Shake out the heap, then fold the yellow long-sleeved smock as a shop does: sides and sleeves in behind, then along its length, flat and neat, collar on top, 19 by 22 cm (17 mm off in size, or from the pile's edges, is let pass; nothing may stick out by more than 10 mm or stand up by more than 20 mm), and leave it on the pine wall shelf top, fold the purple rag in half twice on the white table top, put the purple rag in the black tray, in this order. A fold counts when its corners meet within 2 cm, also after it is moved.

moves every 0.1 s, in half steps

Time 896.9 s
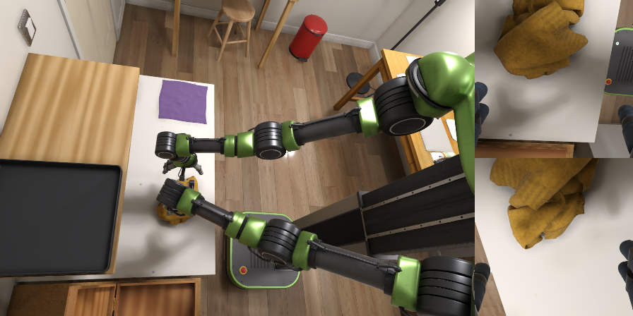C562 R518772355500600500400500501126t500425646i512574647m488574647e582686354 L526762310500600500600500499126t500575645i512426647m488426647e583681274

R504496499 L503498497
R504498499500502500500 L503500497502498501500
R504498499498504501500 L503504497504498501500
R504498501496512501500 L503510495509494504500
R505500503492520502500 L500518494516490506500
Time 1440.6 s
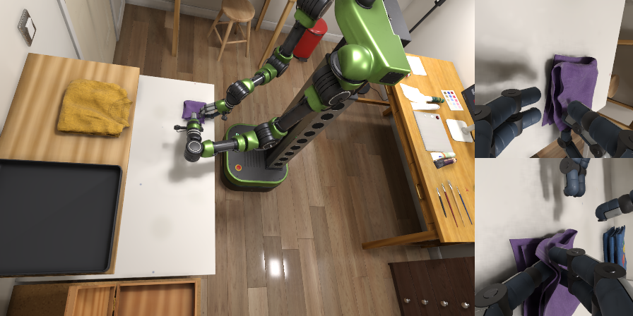C562 R537800443417553482446416502000t500493646i512503646m488503648e631768516 L524793426496574567502433574024t500522646i512479647m488481646e608762402

R501506498509494502500 L489496505480496501500t500489496i500509497m500510497
R501506498509494502500 L490496507480496501500t500497499i500503499m500502499
R502506499507496502500 L490496507480496501500t500490497i500508498m500507498
R500506500506498500500 L490496509480496501500t500500502i500501502m500501502
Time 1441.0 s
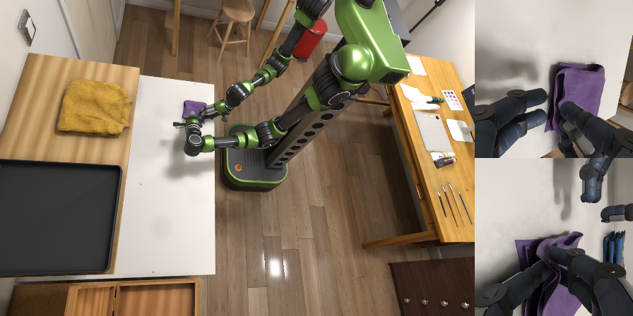C562 R537802442417553482447416496000t500493645i512503646m488503648e631768516 L522793426494581558501442581012t500514643i512485645m488486645e608763404

R500504500 L492496508480496501500t500500502i500501502m500501502
R502504499 L492496510480496501500t500500503i500501502m500501502
R502504499 L493496512478498502500t500497501i500504500m500504500
R502504499 L494496516478498502500t500496500i500505500m500505500
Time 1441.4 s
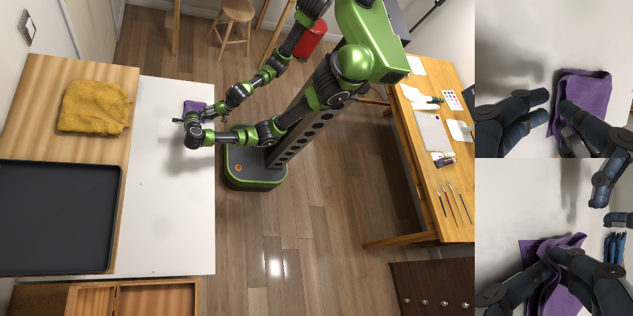C562 R537803442417554483446416494000t500493645i512503646m488503648e630768515 L520793428492587548500452588008t500513646i512487647m488488647e608763405

L495496518480498501500t500495500i500506500m500505500
R502504499 L497494518480498501500t500495500i500505500m500505500
L496494516482498503500t500495500i500505500m500505500
L497496513486498502500t500489495i500509496m500509496
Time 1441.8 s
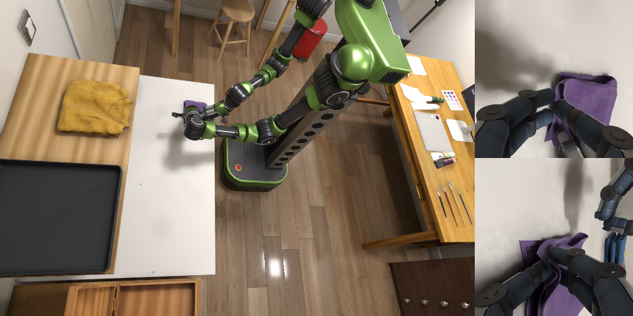C562 R537803442418554483446416494000t500493645i512503646m488503648e630768515 L519792430491592537499463593000t500507646i512493647m488494647e608763407

L498498509490498501500t500479487i500518491m500517491
R502504499499500502500 L500498508492498500500t500473481i500523487m500523487
L501498512490498503500t500480488i500517491m500517491
R501504498 L500498516488498503500t500488494i500511495m500511495
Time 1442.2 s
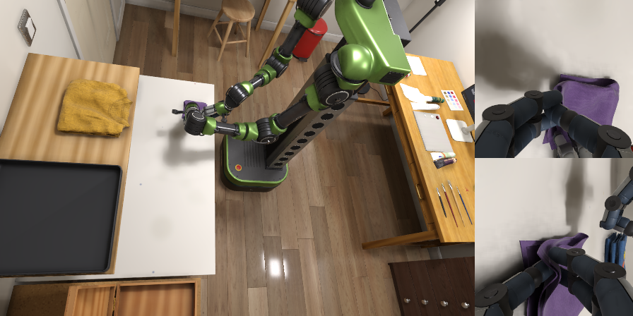C562 R537803442418554482446416494000t500494645i512503646m488503648e630768515 L519792431490594532498468595000t500499641i512500644m488500644e609763409

L499498519487498504500t500496498i500504498m500504498
R503504495 L497498519486498502500t500502501i500499501m500499501
L499500519484498502500t500504502i500497501m500497501
R502504493 L499498519484498502500
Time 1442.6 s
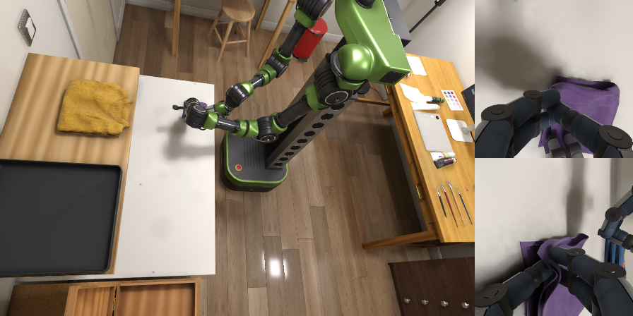C562 R537803442418554482446416494000t500494645i512503646m488503648e630768515 L518792434489596524497476597000t500502643i512497646m488497646e609763411

L499498519485498504500
R503504495 L499498519485498504500t500503500
R503504495 L498500517488498503500i500498500
L499500513492498502500
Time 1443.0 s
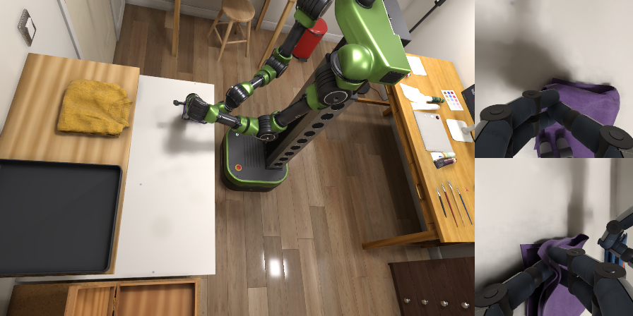C562 R537803441418554482446416494000t500494645i512503646m488503648e630768514 L518792437486598515497484599000t500503642i512497646m488497646e609764413

Lt500503501m500498501
L501498504498500501500i500498501
L502498501
hold
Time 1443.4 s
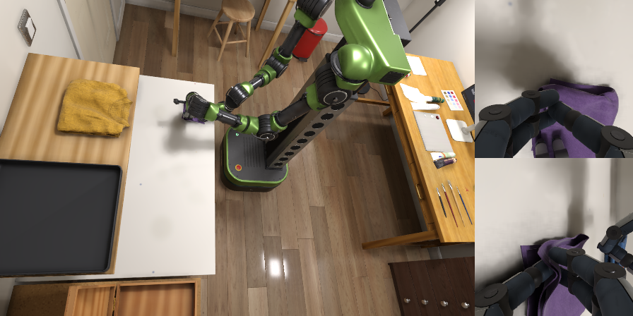C562 R537803441418554482446416494000t500494645i512503646m488503648e630768514 L518792438486598513496486599000t500503642i512496646m488497646e610764413

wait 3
L501500498
Lm500499500
hold
hold
L500500500499500498500
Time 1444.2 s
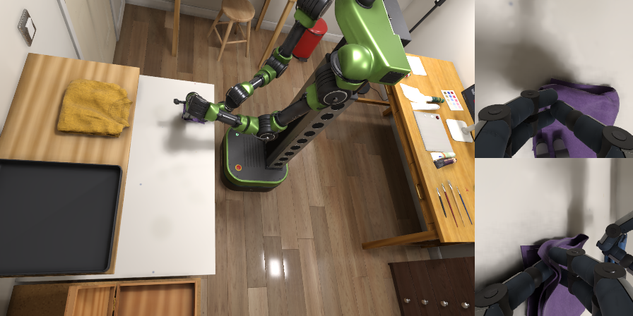C562 R537803441418554482446416494000t500494645i512503646m488503648e630768514 L518792438486598513496486599000t500505643i512495646m488495646e610764413

L501504502499500496500t500500501i500501500m500501500
L501508504500502492500
L502512506501502489500t500490495i500509496m500509496
L500514506501502487500t500494498i500505498m500505498
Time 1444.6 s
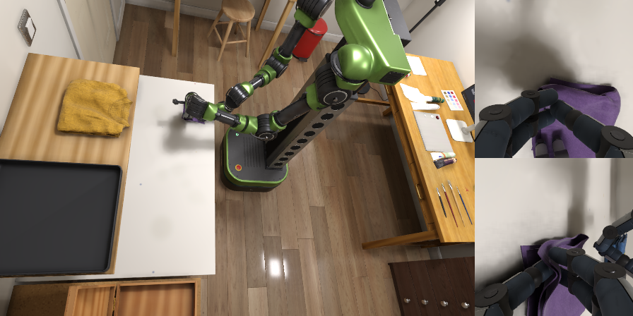C562 R537803441418554482446416494000t500493645i512503646m488503648e630768514 L518794438490599513497486599000t500504643i512496646m488496646e608763413

L500516506500502485500t500501500i500501500m500500499
L500516506500502485500i500499500m500499500
L499516504501502487500
L501516504m500501500
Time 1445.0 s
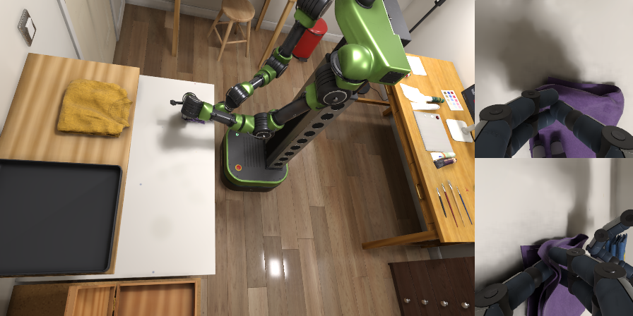C562 R537803441418554482446416494000t500494645i512503646m488503648e630768514 L518797439498599513497487599000t500505643i512496646m488496646e604761414

L501516502t500499500i500501500
L501516502
L502518499
L502518499
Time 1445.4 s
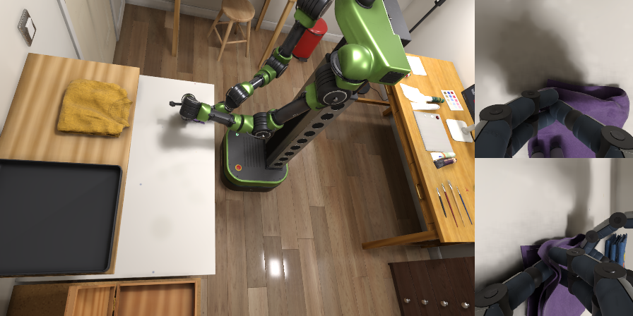C562 R537803441418554482446416494000t500493645i512503646m488503648e630768514 L518799440500599514497486599000t500505643i512496646m488496646e604761414

L500518500500500500500t500495498i500505498m500505498
L500514500t500484492i500513493m500514493
L500510500t500476484i500521488m500521488
Lt500476484m500521488
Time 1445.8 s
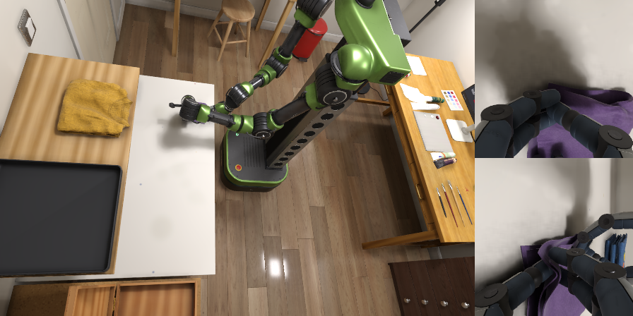C562 R537803441418554482446416494000t500494645i512503646m488503648e630768514 L518802440500599514497486599000t500501642i512498645m488498645e604761414

L501502502t500478486
L501500504t500480487
L500498508
L500498508
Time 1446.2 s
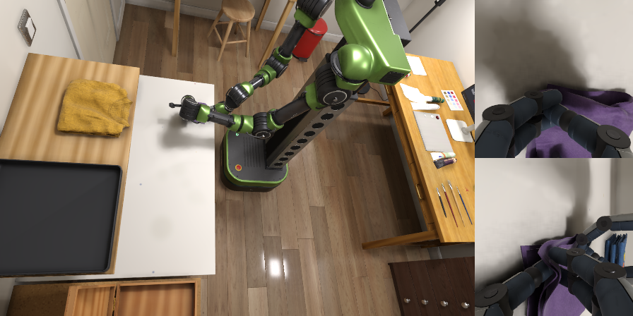C562 R537803441418554482446416494000t500494645i512503646m488503648e630768514 L518803440500599514497486599000t500499641i512499645m488500645e604761414

L498498509
L500498508
L500498508
L500500508
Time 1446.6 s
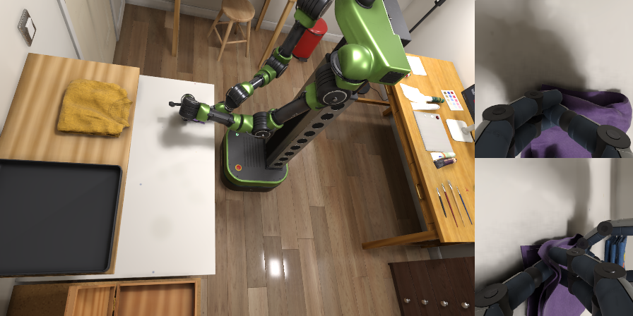C562 R537803441418554482446416494000t500494645i512503646m488503648e630768514 L517802442500599514497486599000t500499641i512499645m488500644e604761414

hold
hold
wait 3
L502502501
L502504501
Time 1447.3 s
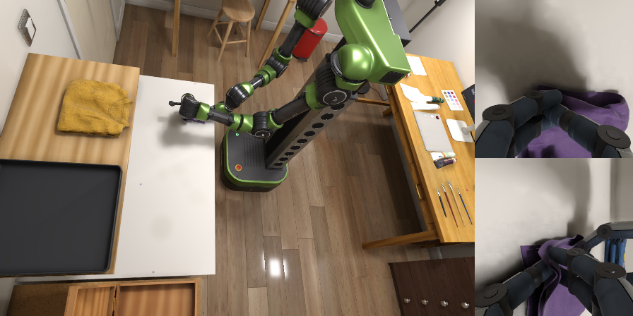C562 R537803441418554482446416494000t500494645i512503646m488503648e630768514 L517803443500599514497486599000t500499641i512499645m488500644e603761414

L503506503
hold
L502504501
hold
